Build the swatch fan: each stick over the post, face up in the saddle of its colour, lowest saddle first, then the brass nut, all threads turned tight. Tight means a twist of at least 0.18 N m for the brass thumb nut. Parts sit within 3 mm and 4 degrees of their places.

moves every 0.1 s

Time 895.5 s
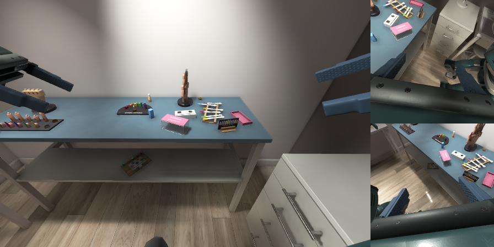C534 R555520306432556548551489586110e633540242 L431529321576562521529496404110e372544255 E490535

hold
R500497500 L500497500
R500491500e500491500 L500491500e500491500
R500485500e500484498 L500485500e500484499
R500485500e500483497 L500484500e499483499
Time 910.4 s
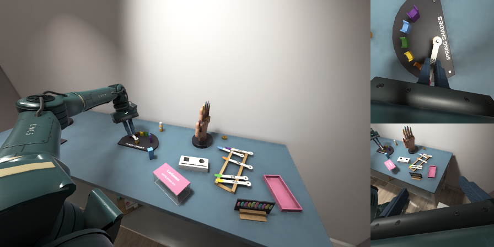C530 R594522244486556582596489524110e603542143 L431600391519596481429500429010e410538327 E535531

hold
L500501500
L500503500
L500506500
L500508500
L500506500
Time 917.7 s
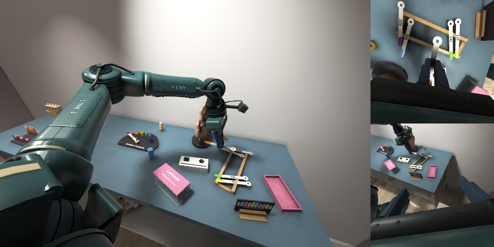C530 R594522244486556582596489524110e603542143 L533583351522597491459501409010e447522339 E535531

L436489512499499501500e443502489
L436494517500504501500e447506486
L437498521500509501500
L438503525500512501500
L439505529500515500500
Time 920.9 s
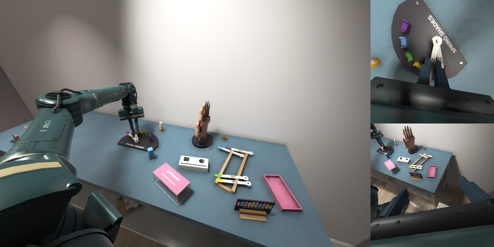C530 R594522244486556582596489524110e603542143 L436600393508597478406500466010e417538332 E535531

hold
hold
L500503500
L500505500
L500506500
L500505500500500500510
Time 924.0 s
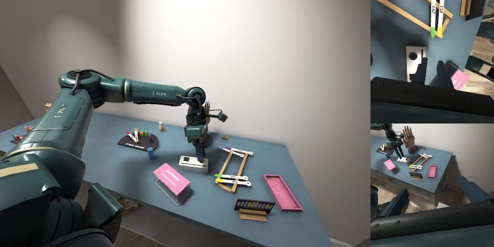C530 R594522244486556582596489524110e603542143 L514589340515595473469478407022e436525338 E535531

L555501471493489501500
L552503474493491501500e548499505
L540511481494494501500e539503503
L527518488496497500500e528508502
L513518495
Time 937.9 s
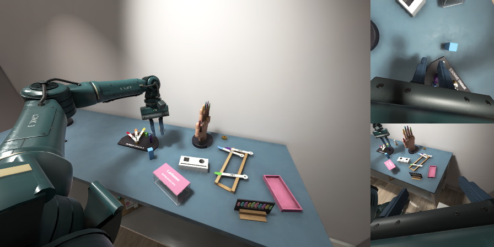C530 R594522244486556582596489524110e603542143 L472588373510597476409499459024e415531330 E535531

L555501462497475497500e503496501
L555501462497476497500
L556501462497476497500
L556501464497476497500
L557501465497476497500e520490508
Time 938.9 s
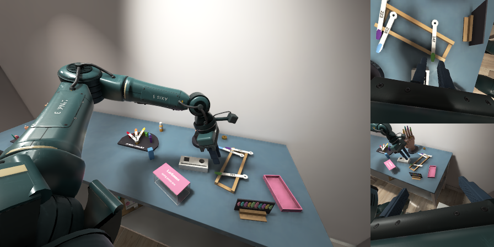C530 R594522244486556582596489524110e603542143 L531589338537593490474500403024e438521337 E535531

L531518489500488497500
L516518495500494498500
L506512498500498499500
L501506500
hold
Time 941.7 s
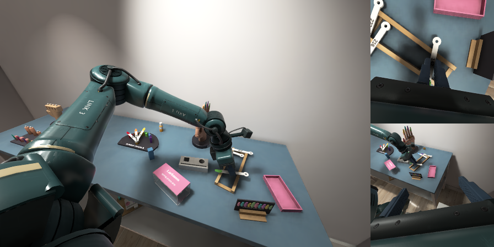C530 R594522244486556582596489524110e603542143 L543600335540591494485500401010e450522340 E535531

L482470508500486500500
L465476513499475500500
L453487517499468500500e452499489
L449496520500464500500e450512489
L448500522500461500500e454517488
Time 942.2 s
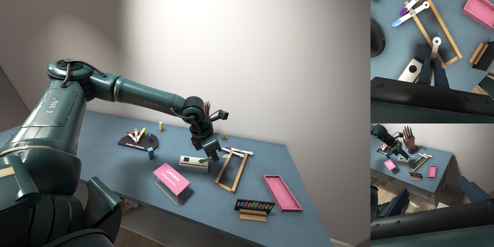C530 R594522244486556582596489524110e603542143 L524589342539591512531500405010e429520334 E535531

L450500523500460500500
L453500525500458501500e470515489
L457501527500457501500e479514492
L460501529500457501500
L464500530500456501500
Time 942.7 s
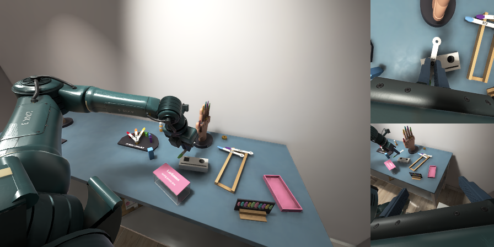C530 R594522244486556582596489524110e603542143 L501589354522591534585499447010e414528329 E535531

L467500530500455501500
L470500529500456500500
L473500529500456500500e513493506
L474500528500455500500e516491507
L475500527501455501500
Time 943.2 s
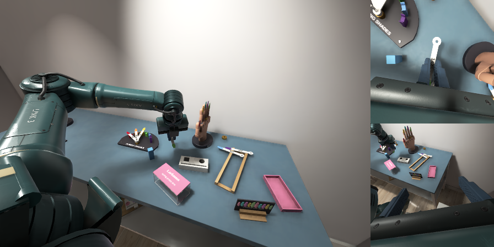C530 R594522244486556582596489524110e603542143 L483589371487592538594500534010e419526331 E535531

L475500525500456501500
L475500523500456500500
L475500520501456500500
L475500518501456500500e515499506
L475499517501455500500e515499506
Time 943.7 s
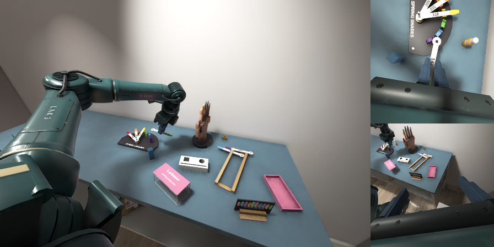C530 R594522244486556582596489524110e603542143 L469589383462591515538500593010e427525335 E535531

L474499514500455500500e513501505
L474500512500456500500
L474500510500456500500
L474501509500456500500
L475502509501456500500
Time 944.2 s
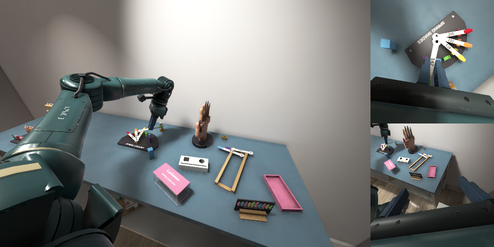C530 R594522244486556582596489524110e603542143 L455589389464591482456500590010e433528338 E535531

L477503509501458501500
L480507508500464501500
L484511506500471500500
L491510504501484500500
L496507502501495500500
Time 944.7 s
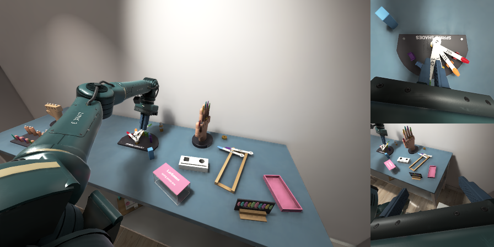C530 R594522244486556582596489524110e603542143 L446593392479591465414500551010e437534340 E535531

hold
L500501500500500500500
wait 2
L500501500
L500503500
L500505500
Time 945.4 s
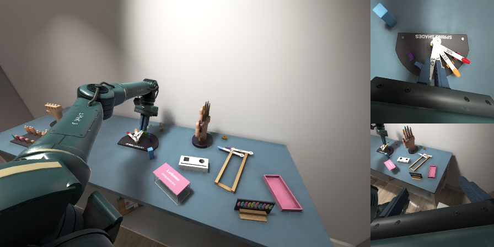C530 R594522244486556582596489524110e603542143 L445594393479591465413499550010e437535340 E535531

L500506500
L500507500
L500508500
L500508500
L500507500
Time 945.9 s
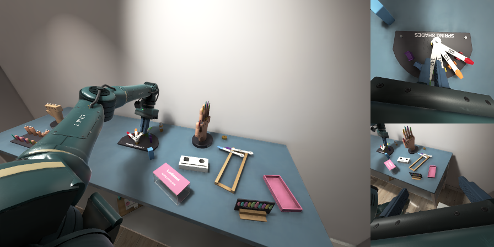C530 R594522244486556582596489524110e603542143 L445598393479591465413499550010e437537340 E535531

L500505500
L500503500
hold
hold
hold
L500502500
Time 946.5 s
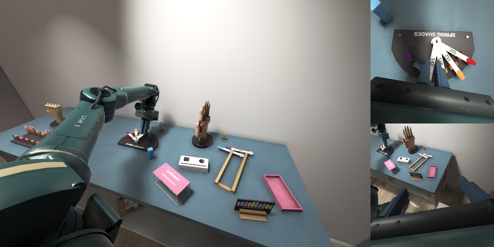C530 R594522244486556582596489524110e603542143 L446600393479591465413499550010e437537340 E535531

L500504500500500500510
L500503500499500500505
hold
L500501500500500500500
hold
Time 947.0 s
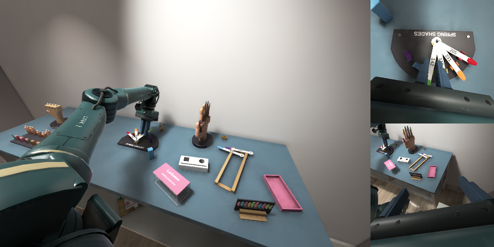C530 R594522244486556582596489524110e603542143 L446601393479591465413500550015e438538340 E535531

hold
L500495500
L500489500
L501478499500503500500
L502471497500508500500
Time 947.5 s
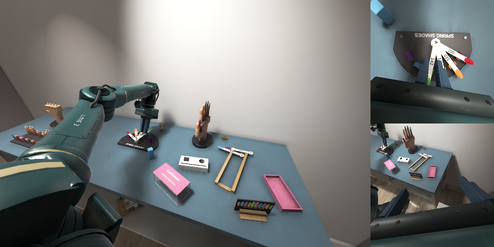C530 R594522244486556582596489524110e603542143 L446596392479591465414500551015e437535340 E535531

L506474494500522500500
L510482491500536500507
L514491489500543500500e481484491
L516498489500544499500
L521501487500544499500
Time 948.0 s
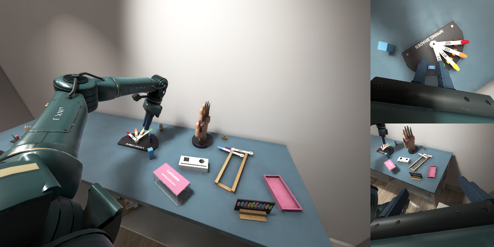C530 R594522244486556582596489524110e603542143 L452588388463592485461499592022e428528336 E535531

L525501486500544499500
L531500484500544499500
L534500482500543500500
L537500481499542500500e499494498
L539500480499542500500e502493499
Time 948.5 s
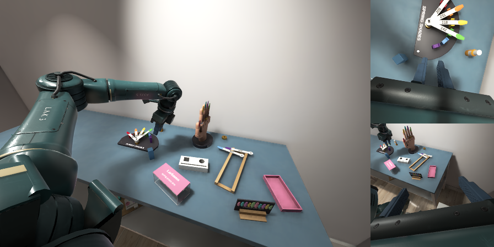C530 R594522244486556582596489524110e603542143 L468588379464592516540500592022e423526333 E535531

L542500479499541499500
L543500478499541499500
L544499478499541500500
L546499477499541500500
L546499478499541499500e512494503
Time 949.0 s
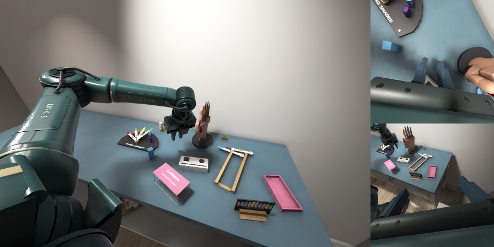C530 R594522244486556582596489524110e603542143 L492587368486592536593500537022e427523334 E535531

L546500479499541499500e513493503
L545500481500541500500
L545500482500542500500
L545501485499543500500
L544501488499542500500
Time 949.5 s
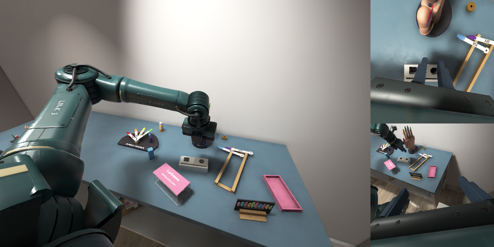C530 R594522244486556582596489524110e603542143 L517587358515593535592500460022e435522337 E535531

L542501491499543500500e517500504
L540501494499543500500
L539502499500543500500
L538503503500544500500
L536503507500545500500
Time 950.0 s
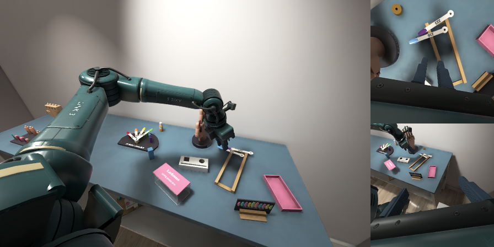C530 R594522244486556582596489524110e603542143 L539588356534593513536500407022e446525340 E535531

L533503509500544500500
L532505510501544501500
L531507511501543500500
L526513510500536500500
L519519508501527500500
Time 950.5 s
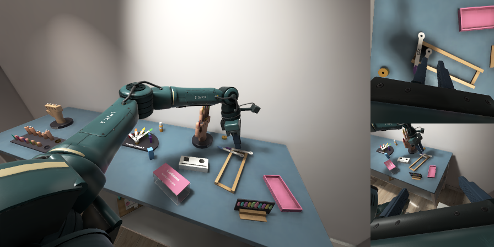C530 R594522244486556582596489524110e603542143 L555592361533593485461499408022e467535341 E535531

L510517505501516500500
L503512502
hold
hold
L500500501
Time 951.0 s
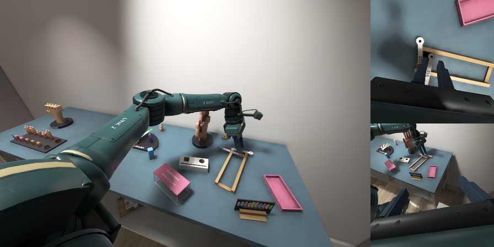C530 R594522244486556582596489524110e603542143 L558598362530593481448500414022e473539340 E535531

hold
L500501500500500500492
L501502500
L501505500
L502509500
L501512500
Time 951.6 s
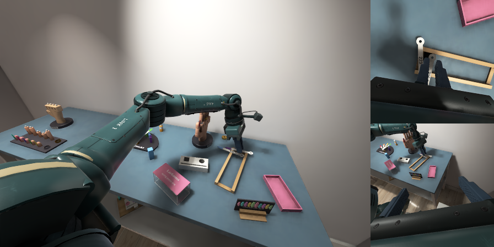C530 R594522244486556582596489524110e603542143 L559600362530593481448500414014e474540340 E535531

L501511500
L500509500
L500506500
L500504500
hold
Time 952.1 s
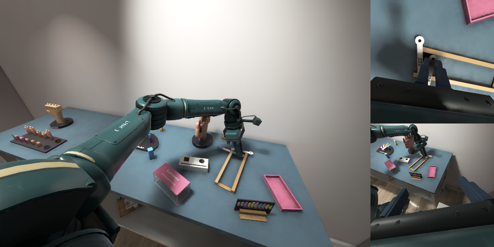C530 R594522244486556582596489524110e603542143 L559604362530593481448500414014e475543340 E535531

hold
L500500500500500500486
hold
hold
hold
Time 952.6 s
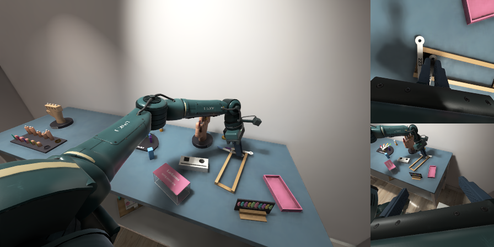C530 R594522244486556582596489524110e603542143 L559604362530593481448500414010e475543340 E535531

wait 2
L500495500
L500489500
L499478499500499500500
L497470499500496500500e492482501
L487469497500483500500e474477504
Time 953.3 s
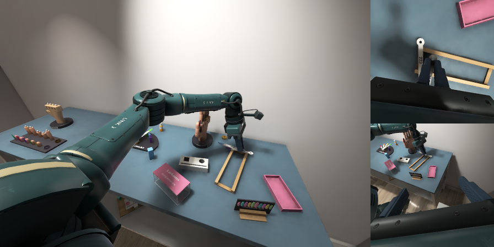C530 R594522244486556582596489524110e603542143 L558598362531593482449500414010e473538340 E535531

L476475494500470500500e455475504
L468485492500462499500e449476502
L465494491500458500500
L464499491499457500500
L463499492499456500500
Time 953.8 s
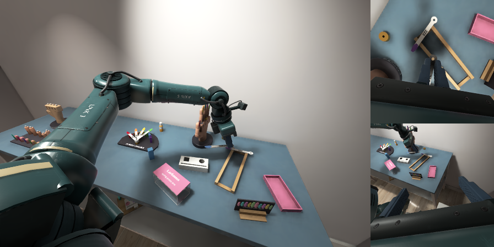C530 R594522244486556582596489524110e603542143 L542589358535593507516501401010e449526340 E535531

L461499495499456500500
L459499498500456500500
L457500503500456500500
L456500506499457500500
L455501509499457500500e480496493
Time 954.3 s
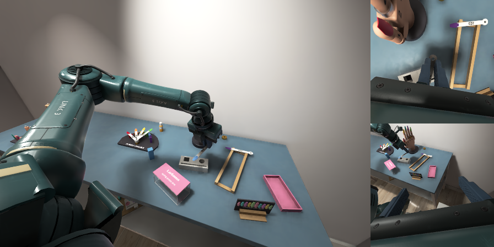C530 R594522244486556582596489524110e603542143 L520588358521593530582500443010e434523337 E535531

L453501512500457500500e482497493
L452500516500458500500e482502494
L451500518500459500500e482504494
L451502520500459500500e483504494
L451502521500459500500
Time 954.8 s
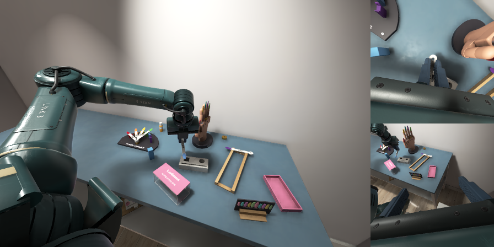C530 R594522244486556582596489524110e603542143 L493588366494593536598499518010e424523333 E535531

L452501521500459500500
L453501520500460501500
L455501518500459501500
L456501517500459500500e494502497
L458501515500458500500
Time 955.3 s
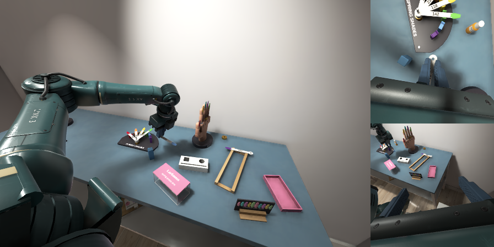C530 R594522244486556582596489524110e603542143 L468589376471593521558500581010e418526331 E535531

L461500513500458500500
L465500511500457500500
L468500509500457500500
L470501508500457501500
L473504507500459501500
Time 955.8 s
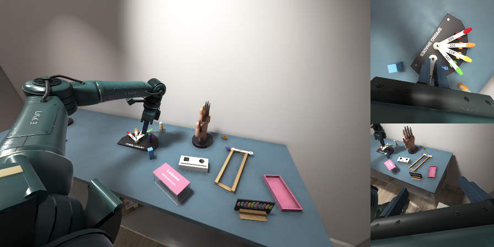C530 R594522244486556582596489524110e603542143 L449589382465593493482500598010e417529331 E535531

L478508506500465500500e504502503
L483511505500472500500
L491509503501484500500
L497507501
L500504500
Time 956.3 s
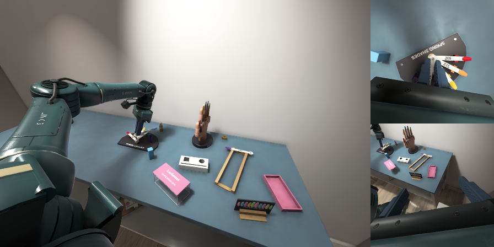C530 R594522244486556582596489524110e603542143 L441594384470593480443500582010e419530332 E535531

hold
hold
hold
hold
L500502500
L500504500
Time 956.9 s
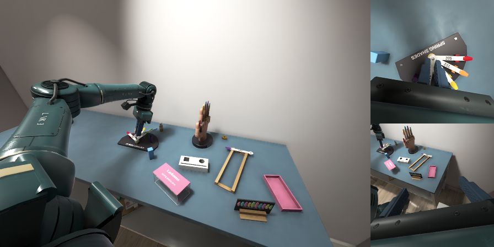C530 R594522244486556582596489524110e603542143 L441595384470593480444500583010e418530332 E535531

L500506500
L500507500
L500507500
L500507500
L500506500
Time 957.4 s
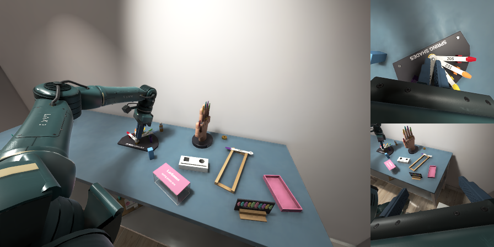C530 R594522244486556582596489524110e603542143 L441598384470593480443500583010e419532332 E535531

L500505500
hold
L500501500
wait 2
L500501500
L500502500500500500510
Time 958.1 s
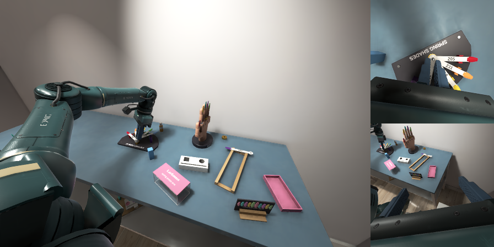C530 R594522244486556582596489524110e603542143 L441599384470593480444500583010e419532332 E535531

L500502500500500500505
hold
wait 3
L500496500
L500489500
L501477500500502500500
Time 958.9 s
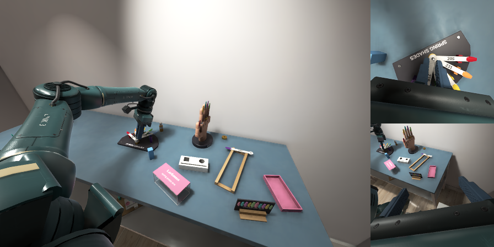C530 R594522244486556582596489524110e603542143 L442598384470593480444500583015e419532332 E535531

L505470498500506500500
L517473493500519500500
L529482488500533499509
L537492486500541499500e500491498
L540499486500543499500
